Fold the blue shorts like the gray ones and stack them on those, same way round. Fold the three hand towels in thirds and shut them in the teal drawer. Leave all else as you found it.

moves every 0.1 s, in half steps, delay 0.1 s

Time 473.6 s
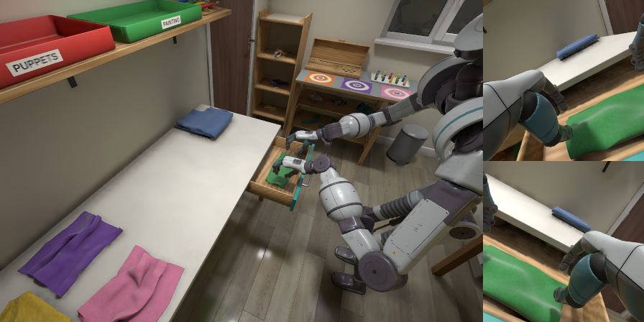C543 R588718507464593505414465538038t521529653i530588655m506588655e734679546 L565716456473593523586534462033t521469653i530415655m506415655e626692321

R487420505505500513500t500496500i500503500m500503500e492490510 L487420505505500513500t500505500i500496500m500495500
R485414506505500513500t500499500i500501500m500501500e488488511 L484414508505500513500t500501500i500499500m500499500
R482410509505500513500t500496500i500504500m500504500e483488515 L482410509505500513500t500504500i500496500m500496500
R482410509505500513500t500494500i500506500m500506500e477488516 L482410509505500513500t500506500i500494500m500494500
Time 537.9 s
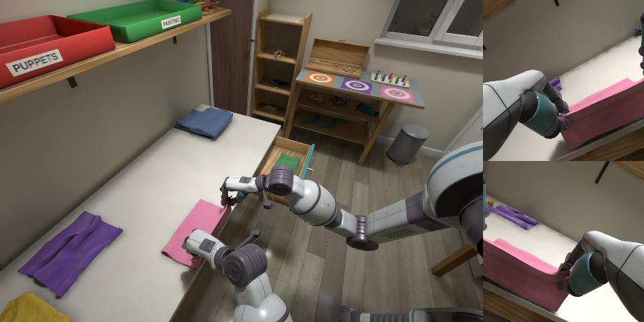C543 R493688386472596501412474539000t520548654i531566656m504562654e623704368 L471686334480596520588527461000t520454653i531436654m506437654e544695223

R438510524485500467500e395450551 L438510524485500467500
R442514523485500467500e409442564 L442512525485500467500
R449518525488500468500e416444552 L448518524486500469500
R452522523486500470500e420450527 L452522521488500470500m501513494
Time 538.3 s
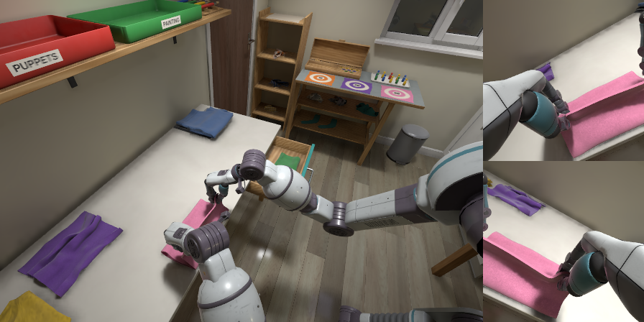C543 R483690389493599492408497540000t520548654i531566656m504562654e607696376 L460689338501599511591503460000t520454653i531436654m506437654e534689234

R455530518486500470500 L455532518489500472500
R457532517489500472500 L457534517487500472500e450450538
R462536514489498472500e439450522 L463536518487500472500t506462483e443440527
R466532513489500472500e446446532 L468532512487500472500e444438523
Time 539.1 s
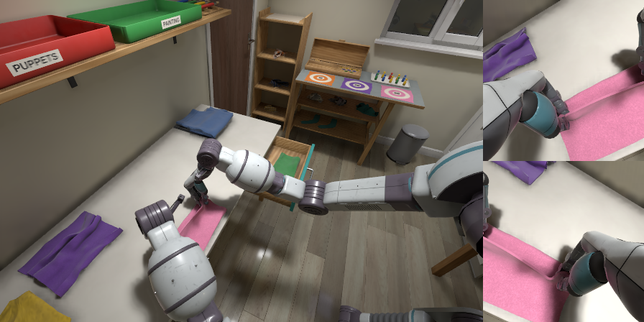C543 R469702395534590474417542536000t520548654i531566656m504562654e579674385 L447701345541591493583459463000t519454653i529436654m505437655e513666251

R493508504e484480508 L492508502496500491500
R498502500500500498500
R502500500
hold
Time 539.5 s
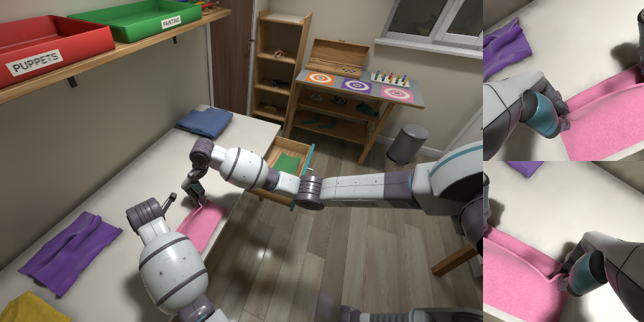C543 R468704396539588472419547535000t520548654i531566656m504562654e577672386 L446703345547588490581453464000t520455653i531437654m508437655e512664253

hold
hold
L500502500
R500502500 L500502500
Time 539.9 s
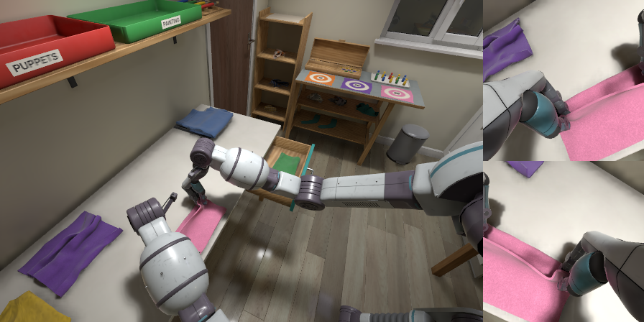C543 R468704396539588472419547535000t520548654i531566656m504562654e577672386 L446702345547588491581453464000t520455653i531437654m508437655e512664253

R500502500
hold
hold
hold
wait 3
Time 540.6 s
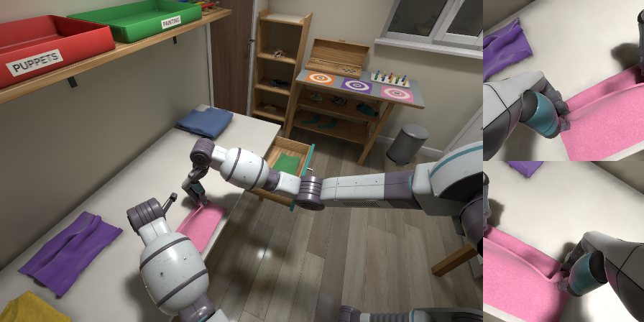C543 R468704396539588472419547535000t520548654i531566656m504562654e577672386 L446703345547588491581453464000t520455653i531437654m508437655e512664253

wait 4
R500498500500500502500 L500498500500500502500
R500494502501500506500t506535485i497476489m502491495 L500498500503500505500t505467486i498518491m499510494
R500494502503502505500t503518494i498490495m502499499 L498498500503500505500t503483494i498505497m498501497
R499494502504502507500t502506498i498497498m501502500 L498498499503500505500t502494499i500498500m498497499
R496496501504500509500t501500499i498503499m501506500 L496496501504500509500t503500500i502494500m498493500
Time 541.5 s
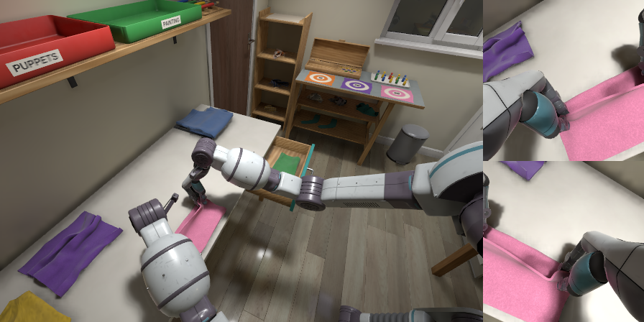C543 R468703396536590473418544537000t520548654i531567656m505563654e579673386 L445702345544590492582457464000t519454653i528435654m507435655e512665251

R497496503505500511500t502502499i499498498m501503500 L496498501505500513500t503498500i502496500m499496500
R494496501505500513500t502499499i499501498m501506500 L495496503505500513500t502501500i501494500m500494500
R493496504505500513500 L493494504505500513500t501500500i501497500m500497499
R489498505505500513500t501495500i499504499m500507501 L491498504505500513500t501505500i500494500m500495500
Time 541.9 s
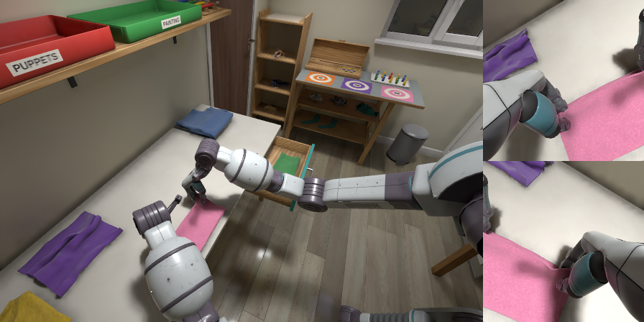C543 R466702397528593477414535538001t521547653i530569654m506569654e582676386 L444701346536593496586465462006t522455653i531428655m506428655e514667248

R485498506506500515500t501496500m500502500 L485500506506500515500t500502500i499499500m500499500
R483500506506500517500t500494500i500506500m499504500 L483498506508500515500t499505500i499497500m500497500
R483498506506500517500t500497500i501503501m500501500 L481494507508500516500t499502500i499500500m500499500
R485492506509500518500t499495500i501505501m500505500 L485492506509498518500t499505500i500496500m500496500
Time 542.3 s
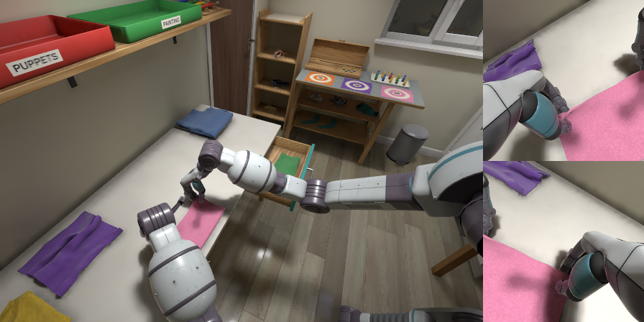C543 R463702398518597481411524539012t522542653i529574654m506574654e585678386 L440701347526597500589476461013t522459654i530425655m506425654e515669246

R487486505509500520500t500498500i501502501m500503500 L487488507509500520500t500501500i500499500m500499500
R493482504510500522500t500495500i500505500m500506500 L493482504510500522500t500504500i500496500m500497500
R497478503510500524500t500498500i500501500m500502500 L496476501510500524500t500501500i500499500m500499500
R506472499511500528500t500495500i500504500m500504500 L505472497513500528500t500504500i500496500m500496500
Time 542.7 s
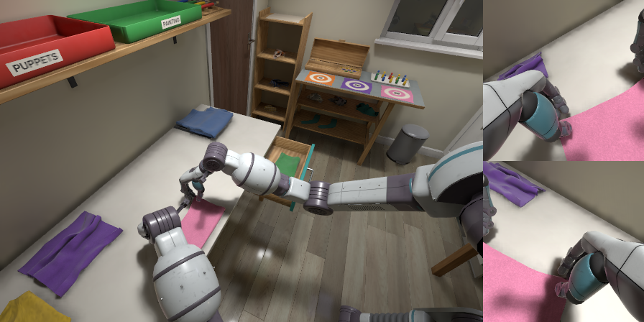C543 R460699400503599488409508540020t522538653i530579655m506579654e590682386 L437698348511599506591492460020t521462654i530422655m506422654e517672241

R518470491512500532500t500498500i500501500m500501500 L516470492514500531500t500501500i500499500m500499500e525530444
R531466486515500535500t500495500i500505500m500504500 L531466486515500535500t500504500i500497500m500496500e531536436
R543464483515502535500t500499500i500502500m500501500 L541464481515500535500t500501500i500499500m500499500e539538434
R549472481515502535500t500496500i500505500m500504500 L548474479515500535500t500504500i500496500m500496500e550542436
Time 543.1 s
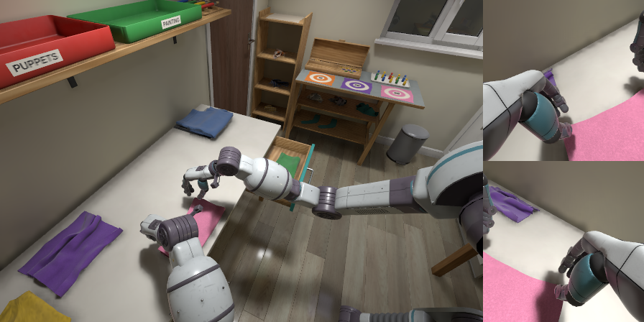C543 R463692398480598498410483539028t521534653i530582655m506582654e604691385 L440691347488598516590518460026t521465654i530419655m505419654e523679229

R550480479515500535500t500493500i500506500m500507500 L550482479515500535500t500506500i500494500m500494500e556544438
R554496476515500535500t500490500i500509500m500510500 L556496475515500535500t500510500i500491500m500491500e567550438
R560504474515500535500t500499500i500501500m500501500 L560502474517500535500t501500500i500501500m500501500e575550439
R565508473515500535500t500499500i500501500m500501500 L565508471517500535500t501500500i500499500m501500500e586550439
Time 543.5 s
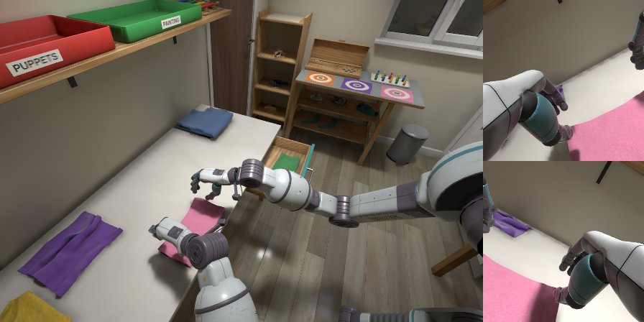C543 R473688394456590508418456536043t521526653i530590655m506590655e625700379 L450687343464589527582544464040t521472654i530412655m505411655e536689216

R565508473513500534500t500497500i500503500m500502500e614536452 L565510471515500533500t500502500i500498500m500498500e589548446
R545508480508500523500t500492500i500508500m500508500e580512492 L545510480510500522500t500508500i500492500m500492500e562532468
Rt500491500i500508500m500508500e539486540 Lt500511500i500490500m500489500
Re515470568 Li500492500
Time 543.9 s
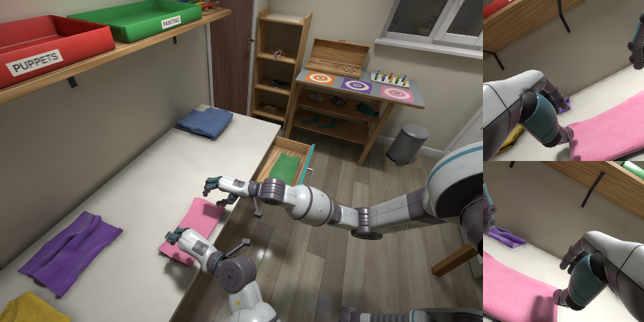C543 R483688389440578515428438532051t521522653i530594655m506594655e641703378 L461687338448578535572562468046t521475654i530408655m506408655e548695208

R497508503e511464574
Re507462575
Re504458573
Re502456572
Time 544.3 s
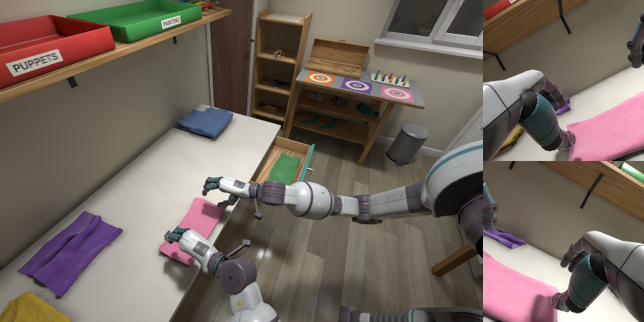C543 R482689390440578515428438532059t521518653i530597655m506598655e643698389 L460688339448578535572562468059t521481654i530402655m506402655e548695208

Re499454568
R498504500e498452566
Re496450565
Re493448562
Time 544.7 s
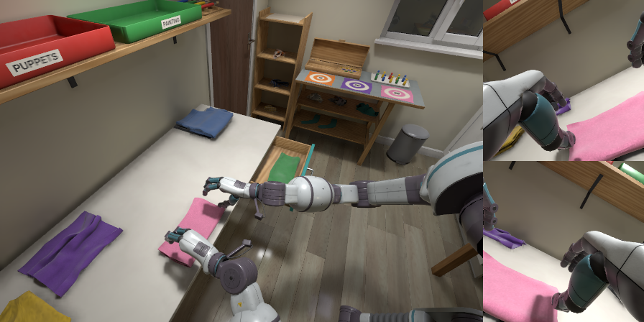C543 R482689390440578515428438532059t521518653i530597655m506598655e642686406 L460688339448578535572562468059t521482654i530402655m506402655e548695208

Re492448558
Re490446556
R504502499500500500500i500501500m500501500e492450550 L504500499500500502500i500501500m500501500
R524504490505500511500e527486516 L524504490505500513500i500499500m500499500
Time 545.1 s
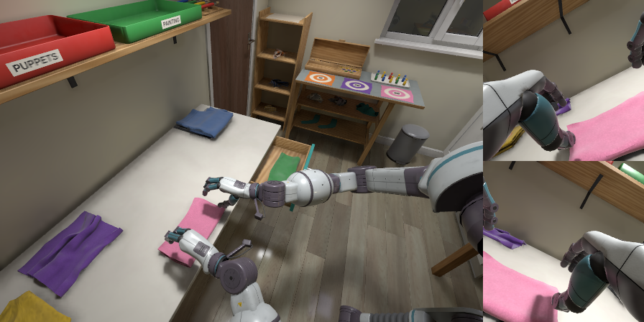C543 R482689390440578515428438532059t521518653i530597655m506598655e641676417 L460688338448578535572562468059t521482654i530402655m506402655e549695208

R548508479511500526500e568528474 L548508477511500526500t500501500
R563516472514500531500e588552449 L563516472514500531500i500499500m500499500
R561516474515500533500e588556434 L563516473514498531500
R556524477514500531500 L556526475514498531500
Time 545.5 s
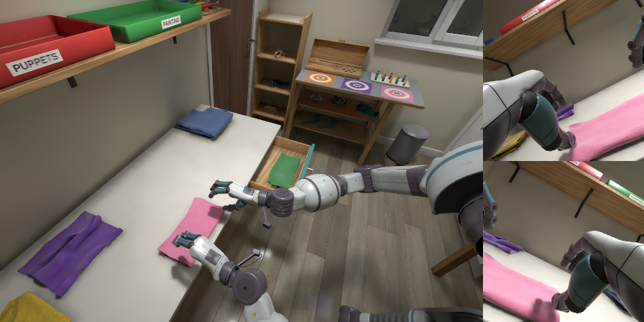C543 R492690386427566521440425527060t521518653i530598655m506599655e656683409 L469689334436565540560575474060t521482654i530402655m506401655e568703203

R551534481514500530500 L552534478514500531500e638538506
R543536483512502530500 L545538480512500530500e615528506
R535536485511502528500 L537536484511498526500e576512499
R530538488511502526500 L528538489510498524500e536500487
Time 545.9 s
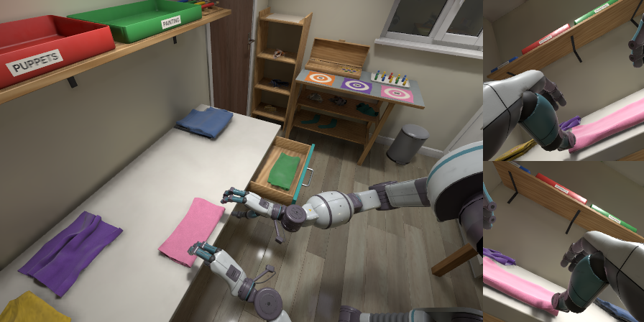C543 R501695382416547525457412520060t521518653i530598655m506599655e670693393 L479695330424547545543588481061t521482654i530402655m506401655e591708203

R523542492512502524500 L525542492510500524500e502492477
R518550491510500522500 L519550493510500522500
R513550495510500522500 L515550494510500522500
R509542496508500516500 L510540498507502519500
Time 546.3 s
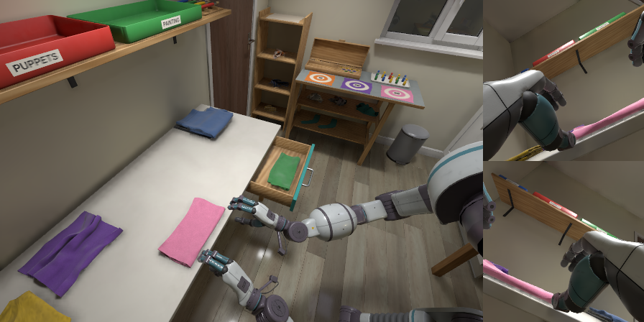C543 R505702380410533528470406513060t521518653i530598655m506599655e672694390 L483701328418533547530594487061t521482654i530402655m506401655e590707199

R503524497504500509500 L504522499
hold
R500500502
hold
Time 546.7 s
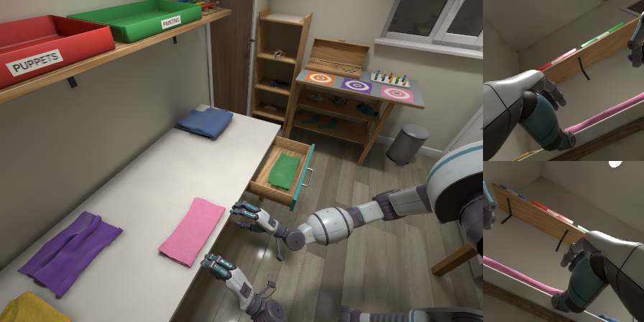C543 R506707379407524529478403510060t521518653i530598655m506599655e669694391 L484706328416524549522597490061t521482654i530402655m506401655e585705197

hold
R490512502500500502500 L492512502500500502500
R483522504503500503500t500499500 L483522504503500505500
R473528509503500505500 L473526509503500505500
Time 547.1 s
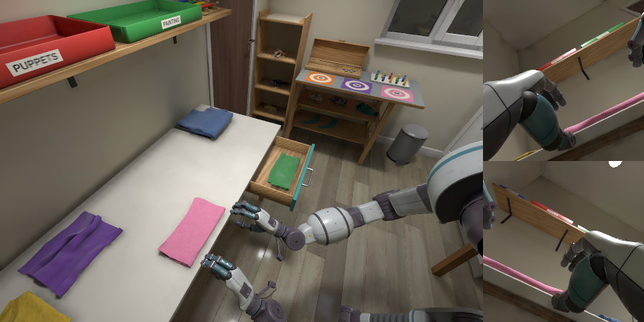C543 R506708379407523529479403509060t521518653i530598655m506599655e667695390 L483708328416523549521597490061t521482654i530402655m506401655e583705198

R469526510501500506500i500501500m500501500 L468524510501500506500t500501500i500499500m500499500
R468520512501500506500 L468520512501500506500
R466518513501500504500m500500499 L466516513503500505500m500500499
R459514519m500499500 L459512517m500501500
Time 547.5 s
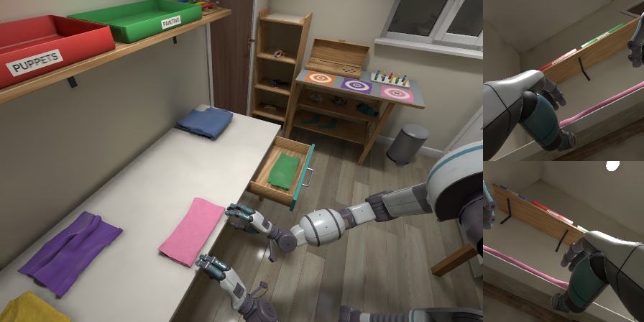C543 R499713382406518530483402507061t521517653i530599655m506599655e659696390 L477712330415518549516598493062t521483654i530401655m506401655e575705202

R452510521500500502500t500501500i500499500m500499500 L452512521t500499500m499500500e472502536
R450508521 L450508523i500501500m500501501
R455510520t500502500i500498500m500499500 L458508521t500498500i500502500
R469510514t500504500i500497500 L469510514t500495500i500503500m500502500
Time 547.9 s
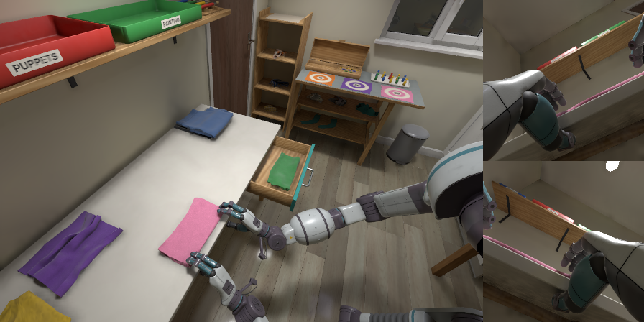C543 R491715385406517530485401507060t521517653i530599655m506598654e651697390 L468714334415517549516599494061t521483654i530401655m505401655e571705208

R479512507t500501500i500499500m500499500 L480512509t500499500i500501500
R487514505t500504500i500497500m500499500 L487514505t500497500i500502500m500502500
R491516504t500500501i500499500m500499500 L490514502t500501500i500501500
R497512503m500499500
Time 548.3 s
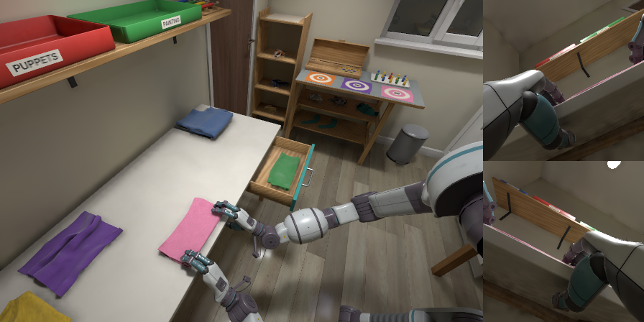C543 R485718388406517530485401507056t521520653i530596655m506597654e645697390 L463716336415517549516599493056t521480654i530403655m505403655e567704212

Rt500499500i500501500
R500500500 L500500500
hold
Rm500499500
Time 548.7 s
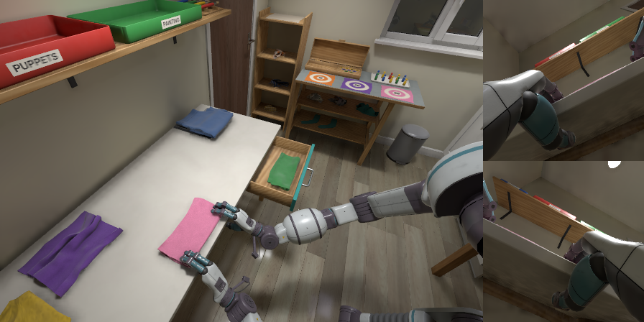C543 R485719388406517530484401507056t521520653i530596655m506597654e644697389 L462718336415517549516599493057t521481654i530404655m506403655e566704213

R500502500 L500502500m500500499
hold
R500504500m500499500 Lm500501499
L499502502
R498504500m500498500
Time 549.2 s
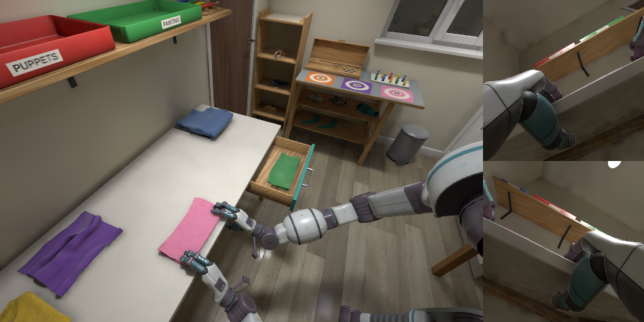C543 R485719388406517530484401507056t521520653i530597655m506597655e644697389 L462718336415517549516599493057t521481654i530404655m506403654e566704213

L500502500
hold
R500502500i499499500
R500504500
L500502500
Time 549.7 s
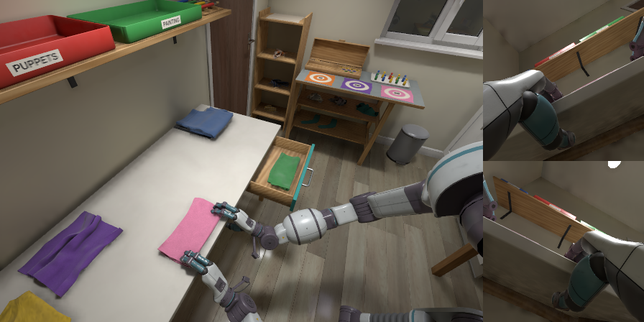C543 R485720388406517530484401507056t521520653i529597655m506597655e644697389 L462718337415517549516599493057t521481654i530403655m506403654e566704213

Lm500502501
Ri500498499m500497499
hold
L498502500
Lm501502499
Ri501498500 Li500502499
hold
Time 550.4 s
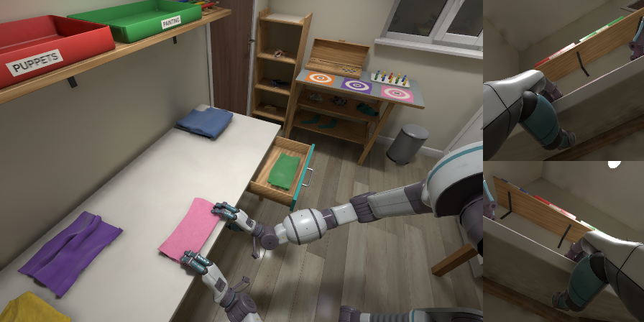C543 R485720388406517530484401507056t521520653i530597654m506597654e644697389 L462718336415517549516599493057t521481654i530403655m506403655e566704213

Ri501498501
Ri500498501 L502502500i500501500m500502500
R507504496 L508502498
R517504494 L515502494
R526502489 L526502489m499503499
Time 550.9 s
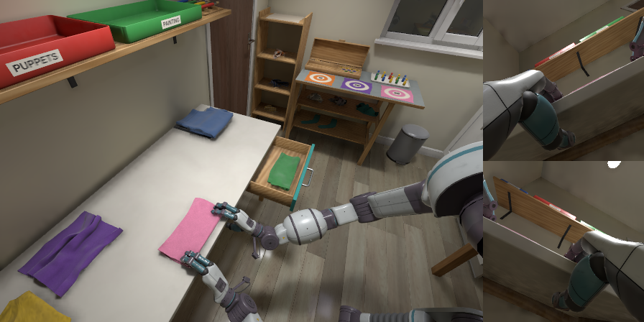C543 R486720388406517530484401507056t521520653i530597655m506597654e644697389 L463718336415517549516598493057t521481654i530403654m506403655e566704212

R531502486m499496500 L533500485
R535504485i500497499 L535500485
R535502485 L535502485i500502501
R535504485m500496499 L535502485
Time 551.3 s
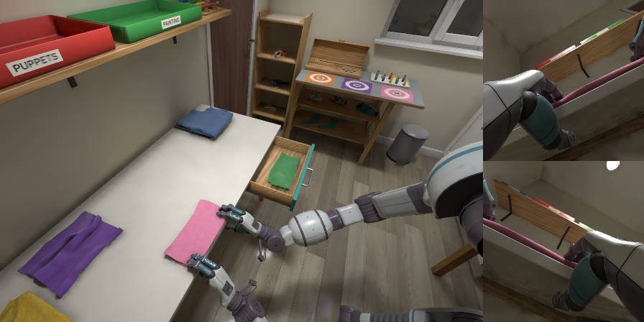C543 R493720384406517530484401507056t521520653i530596655m505597655e651697390 L471718333415517549516598493057t521481654i530403654m505404654e571705207

R535504485 L533502485
R530502488m501496499 L528502487
R520502491 L520502491i500503500
R509504496i499498500 Li500502499
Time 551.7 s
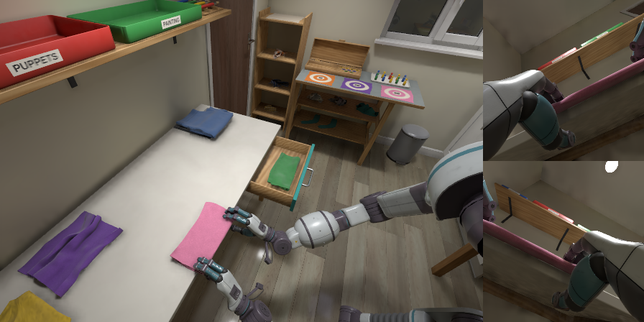C543 R499720382406517530484402507055t521520653i530596654m506596655e657697390 L476718330415517549516598493057t521481654i530404655m505403654e575705203

hold
Li500502499m500503500
hold
Rt500502500i500497500m500498499 Lt500498500i500503500
R502502500t500503500 L502500500t500496500i500502500m500502500
R503500497t501512499i500492499m500495499 L502498500t501487498i500508499m500505499
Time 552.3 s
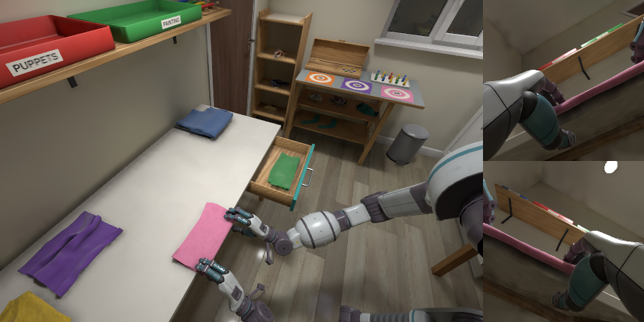C543 R499720382406517530485401507055t521521653i529596655m506597655e657697390 L477718330415517549516599493055t521480654i530404655m505404655e575705203

R505498497t500502500i500497500m500496500 L504496499t500498500i500503500m500504500
R505498497t500503500i500495500m500495500 L504496499t500497500i500505500m500506500
R506498499t499501500i500495500m500495500 L504496499t499500500i500504500m500505500
R506496499m500495500 L504496499t500497500i500505500m500506500
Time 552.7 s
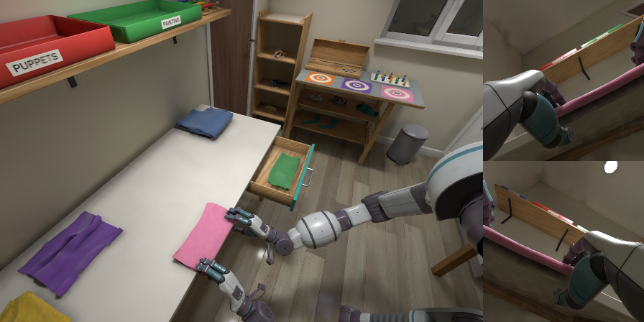C543 R500719381406517530484401507047t522526653i529593655m506594655e658697390 L478717330415517549516598493047t522474653i530408655m505407655e576705202

R506496499t500503500i500494500m500494500 L504494499t500496500i500505500m500506499
R505496497t500503501i500494500m500494500 L504494499i500505500m500506499
R503494497i500494500m500494500 L503494497t500497500i500505500m500506499
R502494500t500503500i500493499m500494499 L501496498t500496500i500505500m500505500
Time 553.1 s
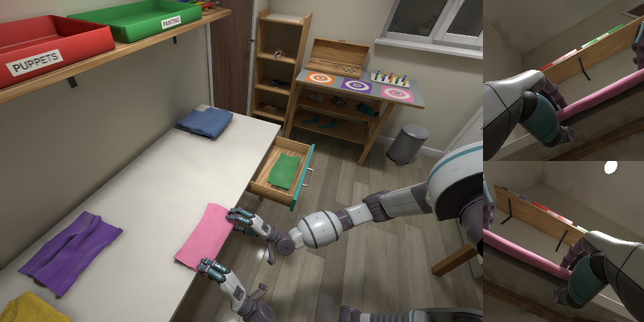C543 R501718381406517530484401507038t521529653i529588655m506589655e659696390 L478716330415517549516598493037t522470653i530413655m505412655e576705201

R502494500t500505499i500493499m500493499 L500494500i500505500m500505500
R500494500t500506499i500494499m500493499 L500494500t500496500i500506500m500505500e509502502
R500494500t500504500i500495500 L500494500t500496500i500506500m500505500
R500494502t500504500i500496500m500494499 L502496500t500496500i500506500m500505500
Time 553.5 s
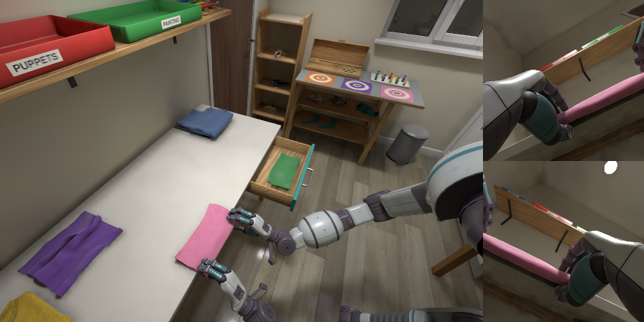C543 R501716381406517530484401507027t522535653i529581654m506583655e660696390 L479715329415517549516598493027t522466653i530419655m505418655e578705201

R502496500i500496500m500495500 L502494500t499496500i500506500m500506500
R502496500t500504500i500495500m500495500 L502494500t499495500i500506500m500506500
R502494500i500495500m500495500 L500494500i500506500m500506500
R500494500t500504500i500495500m500494499 L500494500t500494500i500507499m500507499
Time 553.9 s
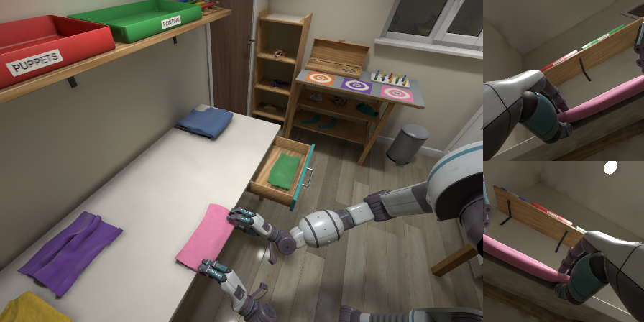C543 R502715381406517530484401507020t522537653i529577655m506579655e660696391 L479713329415517549516598493019t521463654i530424655m505423655e578705201

R500494500t500504500i500494500m500494500 L500494500t500494500i500509499m500507499
R500496500t500504500i500494500m500494500 L500494500t501498499m500507499
Rt499504500i500494500m500494500 Li500502499m500506499
R500500500t499505500i500493499m500493499 Lm501506499
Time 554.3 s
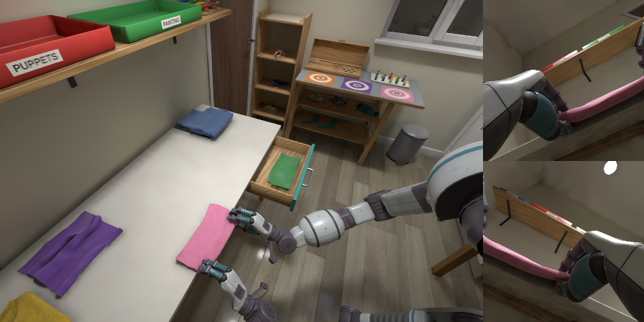C543 R502714381406517530484401507010t522542653i530572655m506573656e661695391 L479712329415517549516598493012t521462654i530430656m505430655e578705201

Rt499505500i500492499m500492499 Lm501506499
Rt500502500i500494499m500492499 Lm500506500
Rt501511497i500490497m501494497 Lm500506500
Rt502527491i499481492m501489494 Lt500490498i500506498m500504498
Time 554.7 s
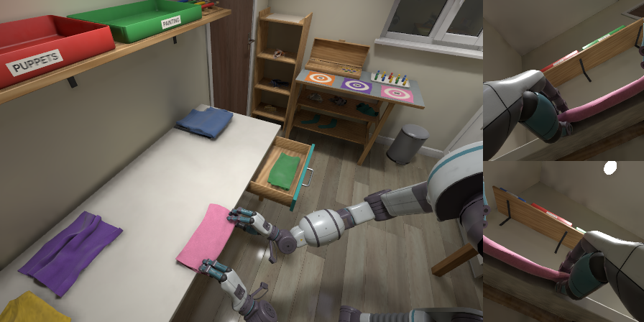C543 R502713381406517530485401507007t522541654i530569656m505570657e661695391 L479712329415517549516599493011t522463653i530429655m506433656e578705201

Rt504539484i499472488m501485492 Lt502475493i499516495m501508495
Rt504540482i498471487m501484492 Lt504463486i499523490m501512492
Lt505462484i499523489m501514492
R500504500500500498500i499470486m502484492 Lm501515492
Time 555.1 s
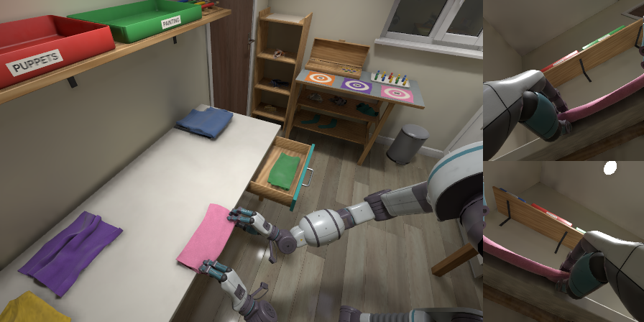C543 R502713381406517530485401507003t522545654i530568656m505569656e661695391 L479712329415517549516599493004t521458653i530434654m505434655e578705201

Lm502514493
Lt506464485i501522490
Lm503514493
Li501523490m502515493
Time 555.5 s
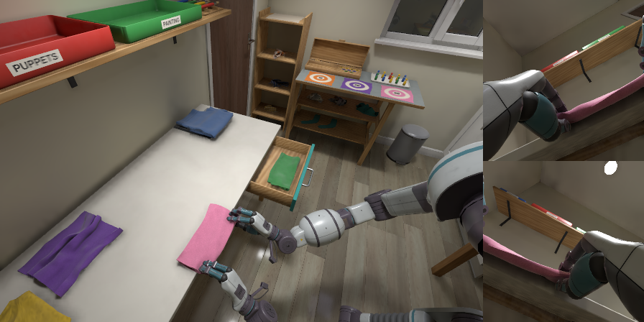C543 R502713380406517530484401507002t522545654i531568656m505569656e661695391 L479712329415517549516599493003t520457653i528433654m506434655e578705200

R500500500500500498500 L498498500t505464484
R500490500499500494500 L500488500497500497500t505463484m501516492
R502480500496500493500e519500495 L500480500496500493500
R504472499496500493500t504539482 L500472500496500493500
